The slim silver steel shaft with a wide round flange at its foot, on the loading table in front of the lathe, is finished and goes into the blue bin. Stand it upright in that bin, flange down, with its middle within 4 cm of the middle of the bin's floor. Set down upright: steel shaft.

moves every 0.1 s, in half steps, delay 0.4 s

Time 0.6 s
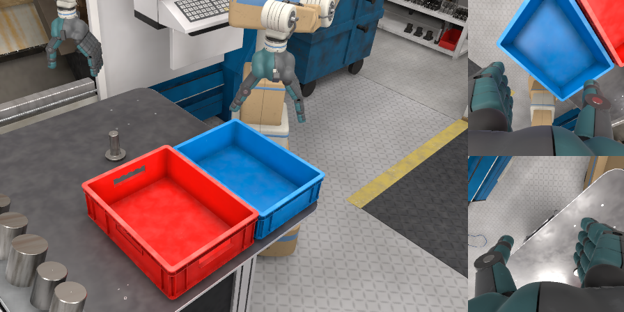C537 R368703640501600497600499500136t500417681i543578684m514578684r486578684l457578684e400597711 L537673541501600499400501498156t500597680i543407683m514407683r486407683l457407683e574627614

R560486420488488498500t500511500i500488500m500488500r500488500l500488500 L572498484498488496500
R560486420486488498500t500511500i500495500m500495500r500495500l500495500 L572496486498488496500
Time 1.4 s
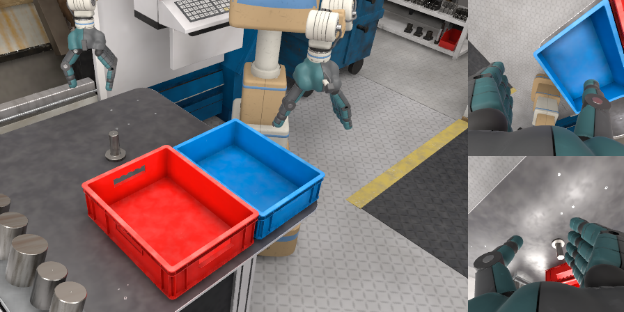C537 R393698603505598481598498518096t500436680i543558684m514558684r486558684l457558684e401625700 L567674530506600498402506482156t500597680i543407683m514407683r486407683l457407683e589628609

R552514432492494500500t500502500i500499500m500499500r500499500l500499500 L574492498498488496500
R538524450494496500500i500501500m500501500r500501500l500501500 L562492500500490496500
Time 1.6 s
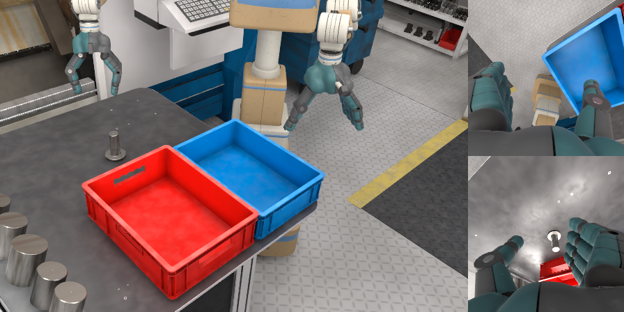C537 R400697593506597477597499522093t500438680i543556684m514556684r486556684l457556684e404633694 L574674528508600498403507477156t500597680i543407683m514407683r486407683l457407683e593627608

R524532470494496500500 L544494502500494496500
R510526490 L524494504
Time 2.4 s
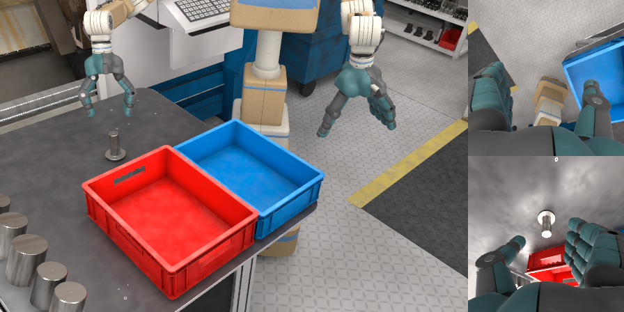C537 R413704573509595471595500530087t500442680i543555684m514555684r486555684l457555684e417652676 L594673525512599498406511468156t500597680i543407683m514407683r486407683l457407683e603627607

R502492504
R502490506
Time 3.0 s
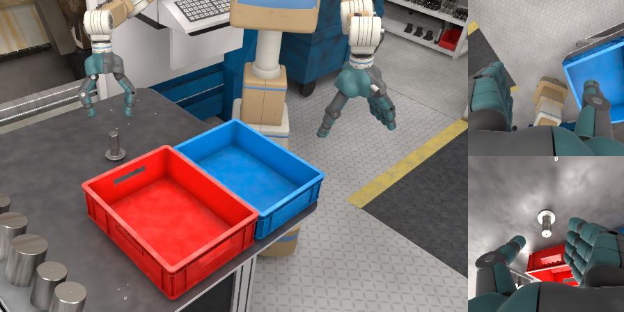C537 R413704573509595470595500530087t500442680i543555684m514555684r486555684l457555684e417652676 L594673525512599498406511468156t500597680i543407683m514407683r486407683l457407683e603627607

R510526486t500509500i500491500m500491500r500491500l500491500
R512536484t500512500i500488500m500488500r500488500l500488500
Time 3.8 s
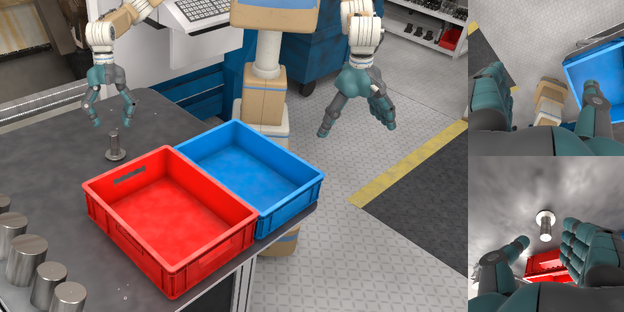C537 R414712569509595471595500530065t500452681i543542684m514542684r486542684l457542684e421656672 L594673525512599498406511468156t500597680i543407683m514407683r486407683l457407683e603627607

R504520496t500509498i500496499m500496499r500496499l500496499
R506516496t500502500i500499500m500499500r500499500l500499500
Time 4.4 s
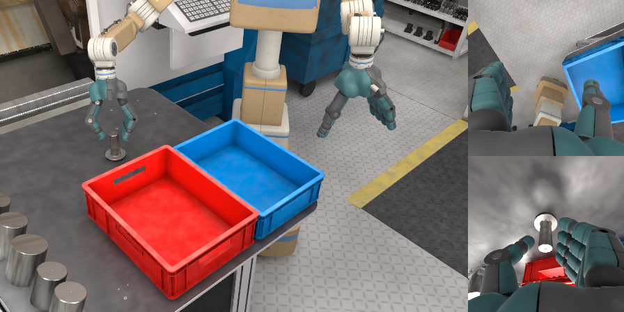C537 R416723566509595471595500530046t500463680i543535683m514535683r486535683l457535683e427661669 L594673525512599498406511468156t500597680i543407683m514407683r486407683l457407683e603627607

hold
hold
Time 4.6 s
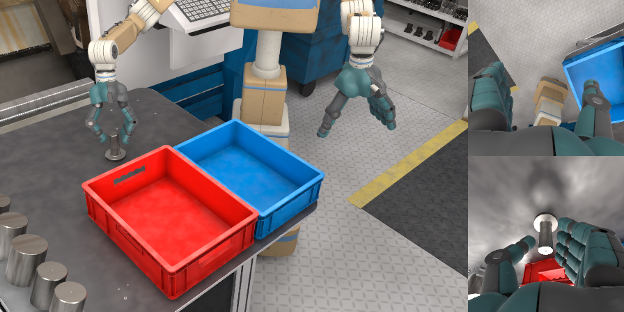C537 R416725565509595470595500530043t500464680i543533683m514533683r486533683l457533683e428661668 L594673525512599498406511468156t500597680i543407683m514407683r486407683l457407683e603627607

Rt500505500i500495500m500495500r500495500l500495500
Rt500505500
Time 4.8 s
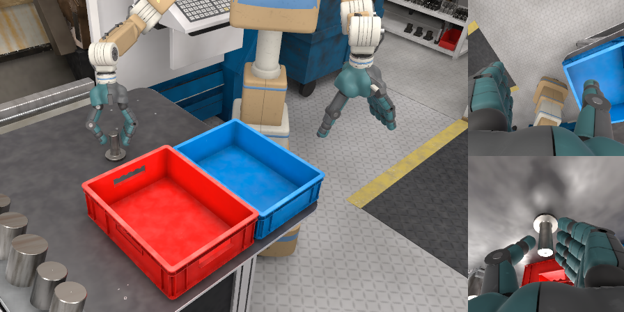C537 R416726565509595470595500530045t500464680i543534684m514534684r486534684l457534684e429662667 L594673525512599498406511468156t500597680i543407683m514407683r486407683l457407683e603627607

Rt500505500
Rt500505500i500495500m500495500r500495500l500495500
Rt500505500
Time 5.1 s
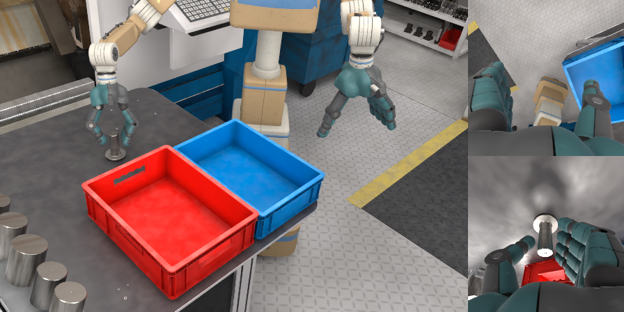C537 R416726565509595470595500530046t500463680i543534683m514534683r486534683l457534683e429662667 L594673525512599498406511468156t500597680i543407683m514407683r486407683l457407683e603627607

Rt500505500i500496500m500496500r500496500l500496500
Rt500505500i500496500m500496500r500496500l500496500
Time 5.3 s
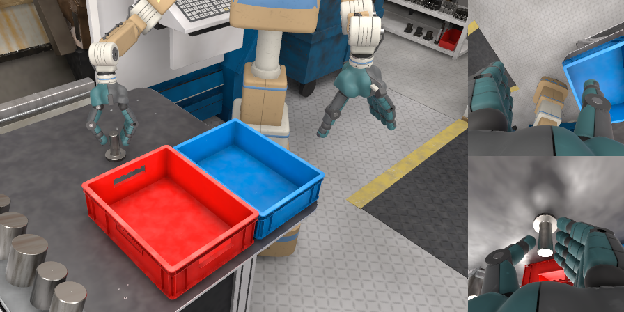C537 R416726565509595470595500530040t500465680i543531683m514531683r486531683l457531683e429662667 L594673525512599498406511468156t500597680i543407683m514407683r486407683l457407683e603627607

Rt500499500i500496500m500496500r500496500l500496500
Rt500499500i500496500m500496500r500496500l500496500
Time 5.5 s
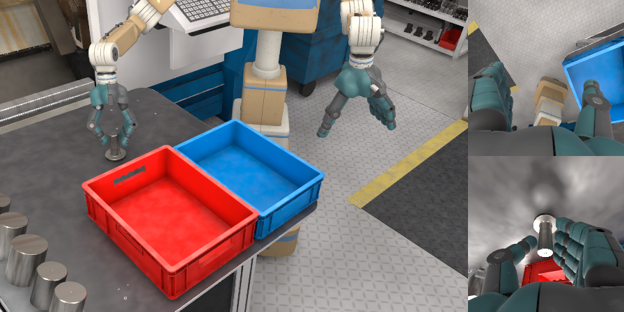C537 R416726565509595470595500530035t500468680i543529683m514529683r486529683l457529683e429662667 L594673525512599498406511468156t500597680i543407683m514407683r486407683l457407683e603627607

Ri500496500m500496500r500496500l500496500
R502496504i500496500m500496500r500501500l500496500
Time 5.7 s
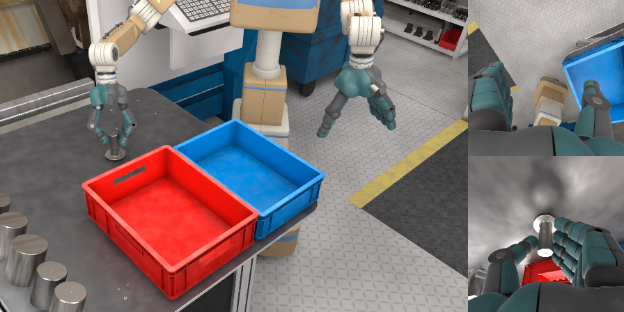C537 R416726565509595470595500530031t500470680i543526683m514526683r486526683l457526683e429662667 L594673525512599498406511468156t500597680i543407683m514407683r486407683l457407683e603627607

Ri500495500m500495500l500495500
Ri500495500m500495500l500495500
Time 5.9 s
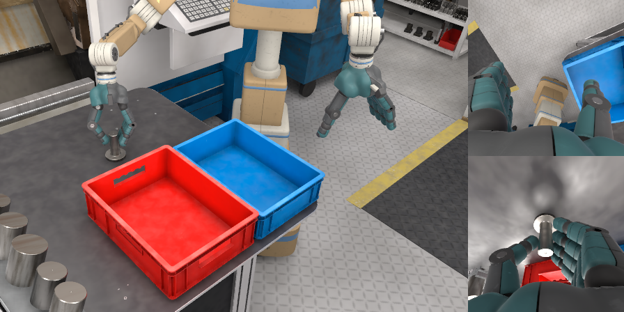C537 R416726565509595470595500530027t500471680i543524683m514524683r486524683l457524683e429662667 L594673525512599498406511468156t500597680i543407683m514407683r486407683l457407683e603627607

hold
Ri500495500m500495500l500495500
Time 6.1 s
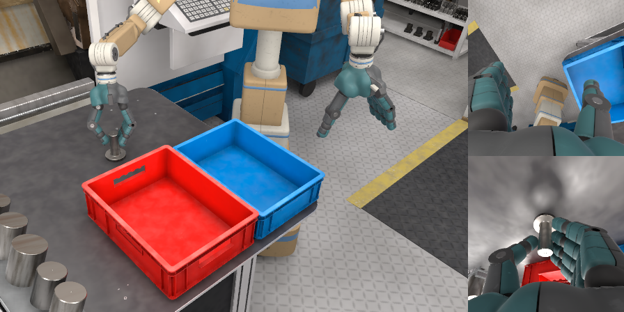C537 R416726565509595470595500530027t500470681i543522683m514522683r486522683l457522683e429662667 L594673525512599498406511468156t500597680i543407683m514407683r486407683l457407683e603627607

Ri500494500m500494500l500494500
Rm500499500
Ri500494499l500494499
Ri500493499l500493499
hold
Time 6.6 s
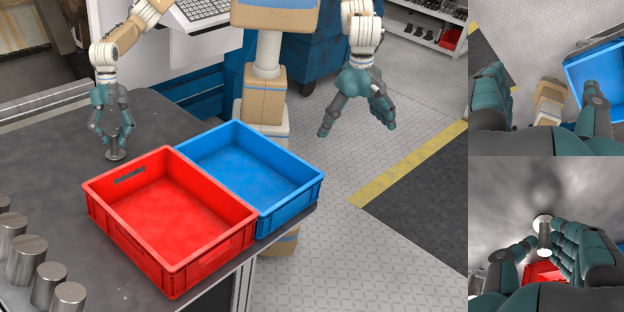C537 R416726565509595470595500530025t500469681i543519684m514519684r486519684l457519684e429662667 L594673525512599498406511468156t500597680i543407683m514407683r486407683l457407683e603627607

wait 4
Rt500509497i500495498m500495498r500495498l500495498
Rt500517494i500492497m500492497r500492497l500492497
Rt500524491i500489496m500489496r500489496l500489496
hold
R502486504t500522492
R502470504t500517494i500492497m500492497r500492497l500492497
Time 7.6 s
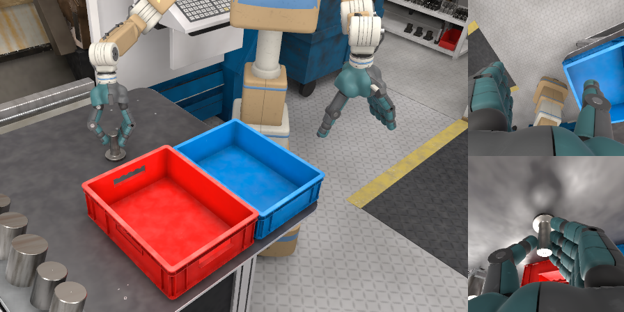C537 R416726565509595470595500530024t500469680i543519684m514519684r486519684l457519684e429662667 L594673525512599498406511468156t500597680i543407683m514407683r486407683l457407683e603627607

R504444500
R508420498t500520494i500491497m500491497r500491497l500491497
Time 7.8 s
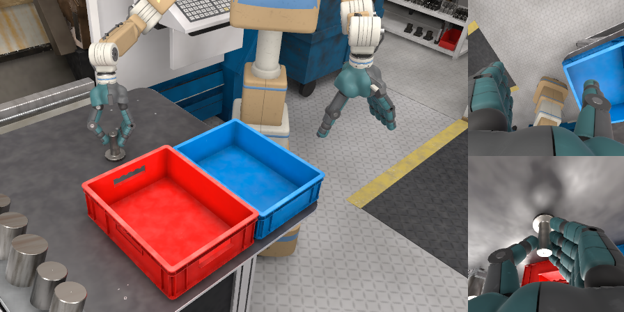C537 R416726565509595470595500530022t500471680i543518684m514518684r486518684l457518684e429662667 L594673525512599498406511468156t500597680i543407683m514407683r486407683l457407683e603627607

R516398498t500522492i500490496m500490496r500490496l500490496
R528388496
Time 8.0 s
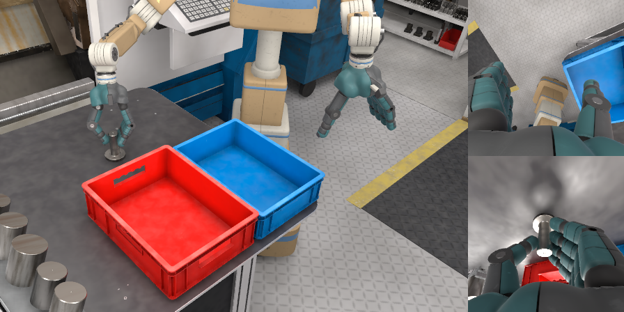C537 R416726565509595471595500530022t500471680i543518684m514518684r486518684l457518683e429662667 L594673525512599498406511468156t500597680i543407683m514407683r486407683l457407683e603627607

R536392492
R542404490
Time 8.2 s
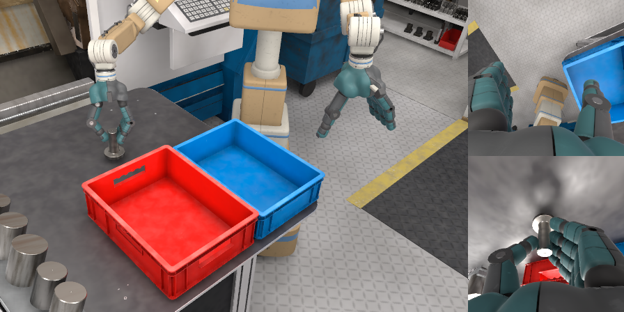C537 R416722565509595471595500530022t500470680i543518684m514518684r486518684l457518684e427661668 L594673525512599498406511468156t500597680i543407683m514407683r486407683l457407683e603627607

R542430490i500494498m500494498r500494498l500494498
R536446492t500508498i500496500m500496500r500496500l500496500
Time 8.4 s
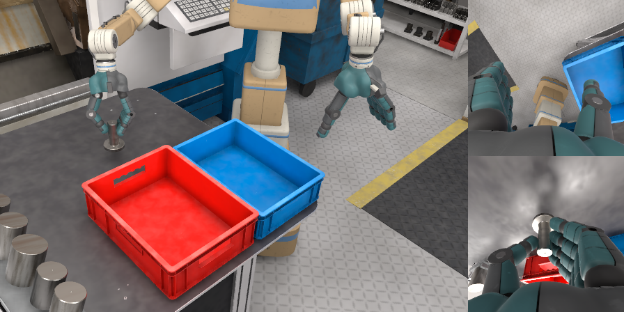C537 R417712565509595470595500530022t500471680i543518684m514518684r486518684l457518684e425658668 L594673525512599498406511468156t500597680i543407683m514407683r486407683l457407683e603627607

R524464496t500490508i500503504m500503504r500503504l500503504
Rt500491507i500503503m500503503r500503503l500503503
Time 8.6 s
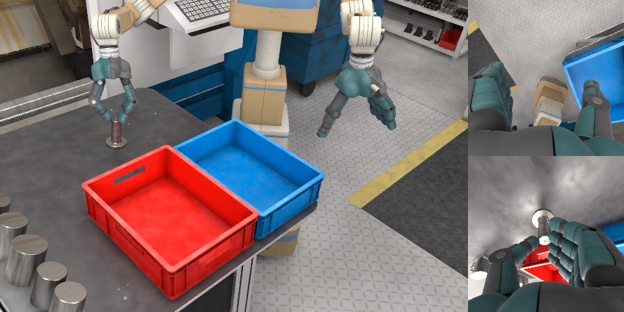C537 R421700564509595470595501530009t500478677i543513682m514513682r486513682l457513682e423654666 L594673526512599498406511468156t500597680i543407683m514407683r486407683l457407683e603627607

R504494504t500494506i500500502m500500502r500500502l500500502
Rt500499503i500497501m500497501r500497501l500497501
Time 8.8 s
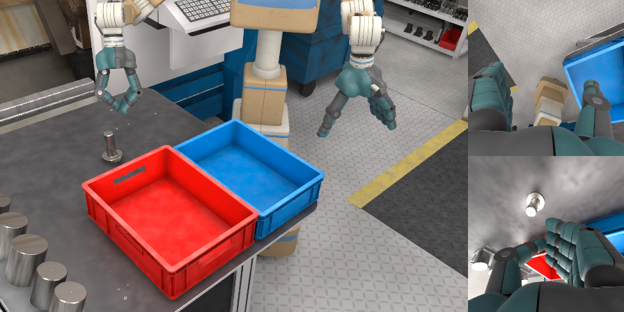C537 R425692563508595470595501530000t500489673i543508680m514508680r486508680l457508680e423653664 L594673526512599498406511468156t500597680i543407683m514407683r486407683l457407683e603627607

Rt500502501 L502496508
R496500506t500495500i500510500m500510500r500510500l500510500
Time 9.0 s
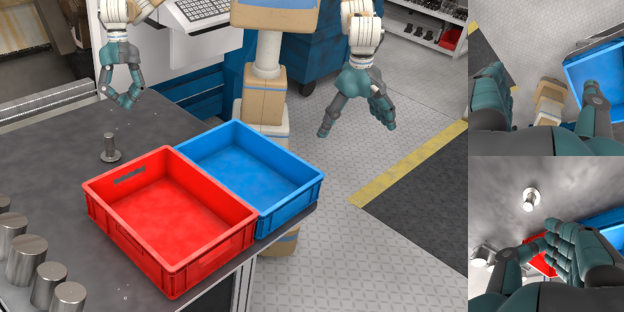C537 R428688562509595470595501530000t500489675i543508681m514508681r486508681l457508681e423652662 L594673525512599498406511468156t500597680i543407683m514407683r486407683l457407683e603627607

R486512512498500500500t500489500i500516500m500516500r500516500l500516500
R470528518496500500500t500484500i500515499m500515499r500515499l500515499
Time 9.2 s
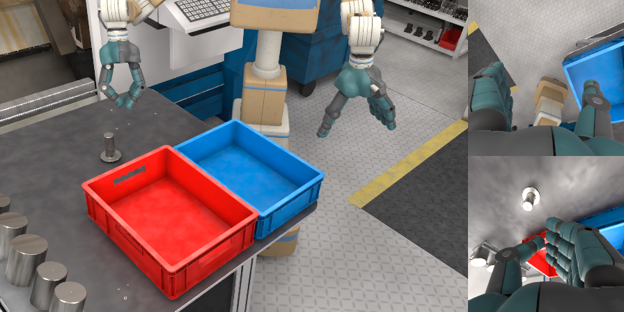C537 R428688562509595470595501530001t500483679i543510683m514510683r486510683l457510683e423652662 L594673525512599498406511468156t500597680i543407683m514407683r486407683l457407683e603627607

R454542526494500498500t500481500i500515500m500515500r500515500l500515500
R446548530494500498500t500480500i500517500m500517500r500517500l500517500 L502496506
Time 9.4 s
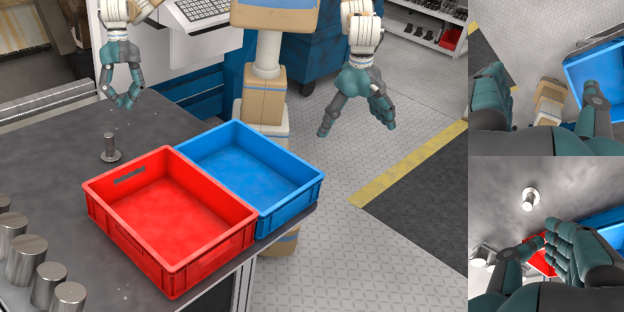C537 R428688562509595470595500530000t500483680i543508684m514508684r486508684l457508684e423652662 L594673526512599498406511468156t500597680i543407683m514407683r486407683l457407683e603627607

R448548530494500498500t500484500i500517500m500517500r500517500l500517500
R456542526494500498500i500512500m500512500r500512500l500512500
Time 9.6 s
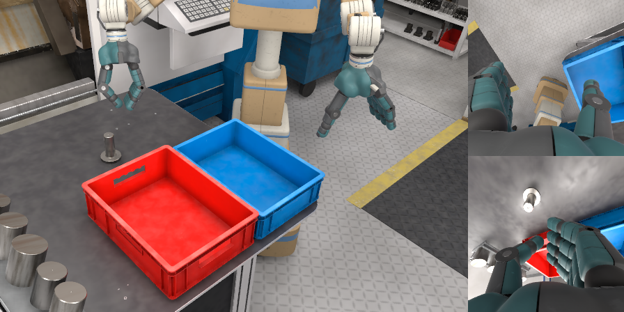C537 R427690563509595470595501530010t500480680i543516684m514516684r486516684l457516684e422652663 L594673526512599498406511468156t500597680i543407683m514407683r486407683l457407683e603627607

R464534520
R476520514
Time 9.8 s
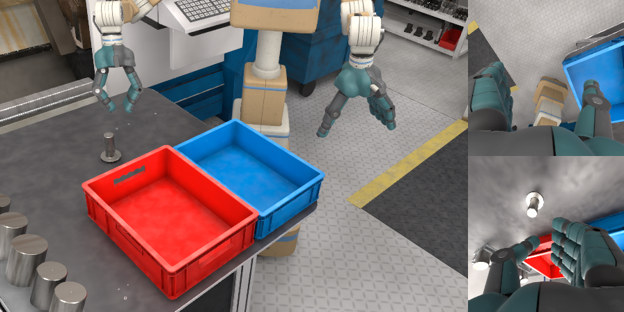C537 R422694565510594468595501530028t500471680i543525683m514525683r486525683l457525683e420652668 L594673526512599498406511468156t500597680i543407683m514407683r486407683l457407683e603627607

R492506508498500500500
R500498506
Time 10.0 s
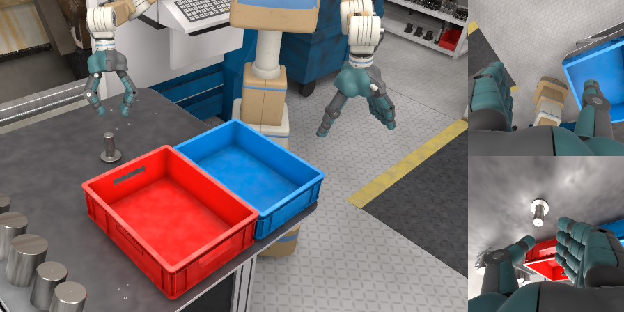C537 R416700568511594466595500531050t500461680i543536684m514536684r486536684l457536684e418652673 L594673526512599498406511468156t500597680i543407683m514407683r486407683l457407683e603627607

hold
hold
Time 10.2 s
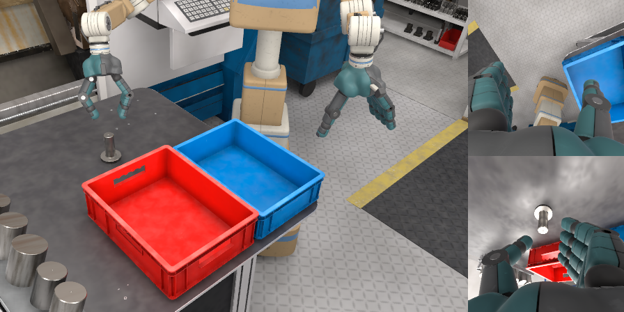C537 R411705570511593465595500531059t500457680i543541683m514541683r486541683l457541683e417652676 L594673526512599498406511468156t500597680i543407683m514407683r486407683l457407683e603627607

hold
R504512496t500502500i500498500m500498500r500498500l500498500
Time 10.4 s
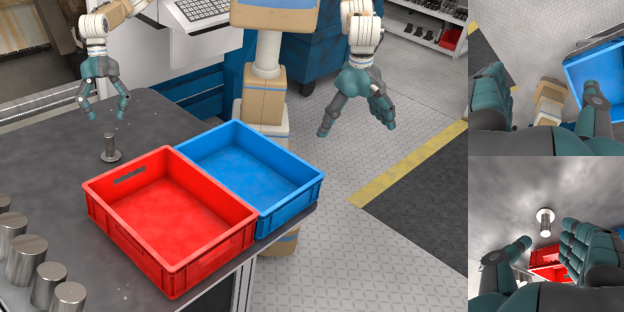C537 R410706570512593465595500531060t500456680i543542683m514542683r486542683l457542683e417652677 L594673525512599498406511468156t500597680i543407683m514407683r486407683l457407683e603627607

R508530488t500505500i500495500m500495500r500495500l500495500
R510540484
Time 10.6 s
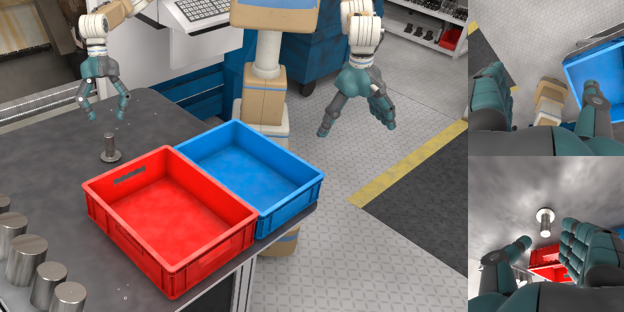C537 R410706571512593464595500531061t500455680i543542683m514542683r486542683l457542683e416652677 L594673525512599498406511468156t500597680i543407683m514407683r486407683l457407683e603627607

R508538486t500505500i500495500m500495500r500495500l500495500
R506534488t500502500i500499500m500499500r500499500l500499500
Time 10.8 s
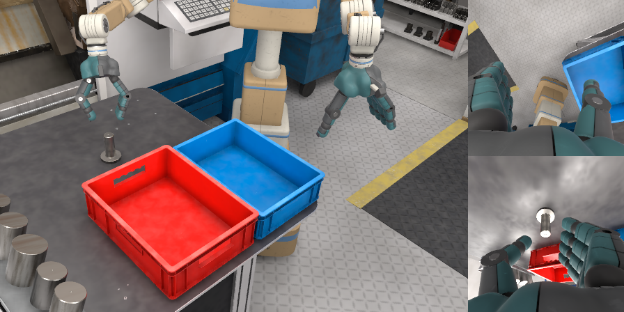C537 R410706570512593464595500531061t500455680i543542683m514542683r486542683l457542683e416652677 L594673526512599498406511468156t500597680i543407683m514407683r486407683l457407683e603627607

R506530490t500509498i500496499m500496499r500496499l500496499
R506528492t500502500i500499500m500499500r500499500l500499500
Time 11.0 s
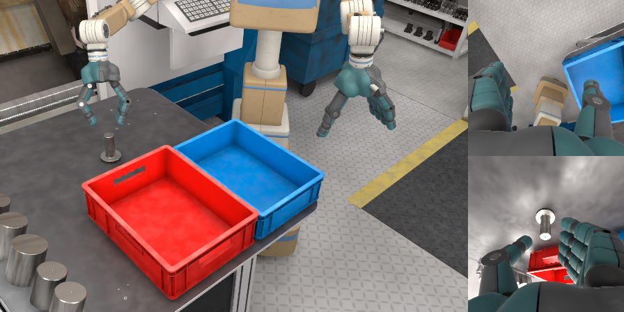C537 R411711569512593465595500531056t500457680i543539683m514539683r486539683l457539683e418654675 L594673526512599498406511468156t500597680i543407683m514407683r486407683l457407683e603627607

R504524494t500508499i500497500m500497500r500497500l500497500
R506518494t500499500i500499500m500499500r500499500l500499500
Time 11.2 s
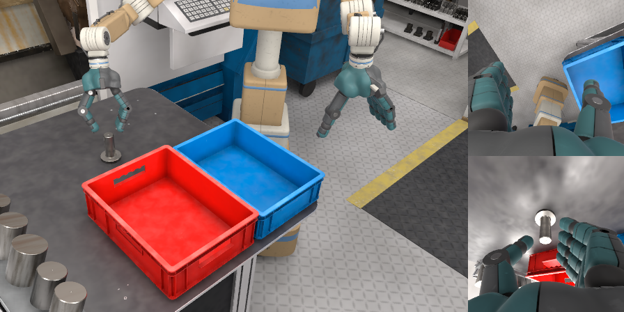C537 R411716567512593465595499531051t500460680i543537683m514537683r486537683l457537683e421656673 L594673525512599498406511468156t500597680i543407683m514407683r486407683l457407683e603627607

R504514494
R504512496
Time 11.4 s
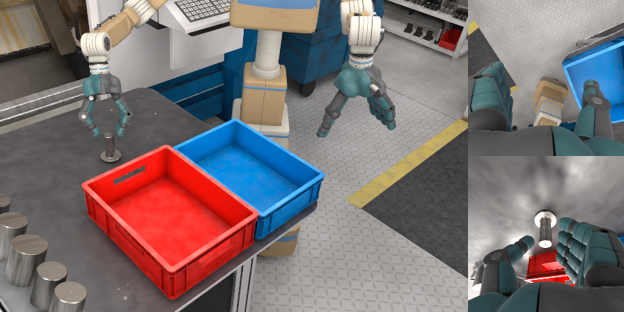C537 R412720565512593465595499531047t500462680i543535683m514535683r486535683l457535683e423658671 L594673525512599498406511468156t500597680i543407683m514407683r486407683l457407683e603627607

R504508498
R504502502
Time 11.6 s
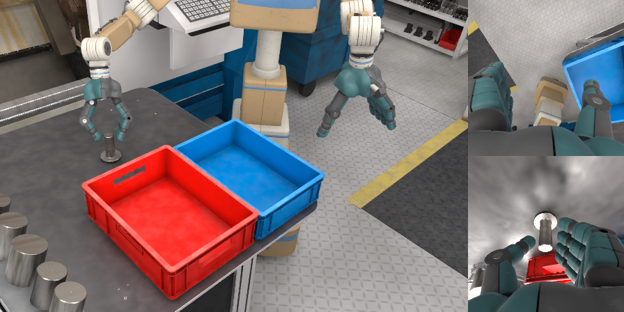C537 R412723564512593465595499531044t500465680i543534683m514534683r486534683l457534683e425659670 L594673526512599498406511468156t500597680i543407683m514407683r486407683l457407683e603627607

hold
hold
